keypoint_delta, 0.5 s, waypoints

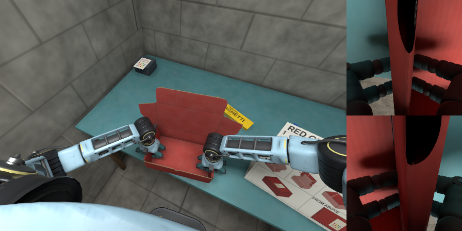R 172 702 220, 14 99 -4, 95 -15 -26, 4, tips 19 -13 107, 19 7 107, -19 8 107, -19 -12 106. L -103 698 291, 0 100 0, 97 0 -24, 11, tips 19 16 109, 19 -11 104, -19 -12 104, -19 15 109. Base. Head 17 54. Camera 1512, 0 81 59, 100 0 0

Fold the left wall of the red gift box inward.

R502503500503499497495501500t500505497i500488489m500487486r500512492 L503513500480501503502499498t500492493i500508495m500508495r500486488 B500500500
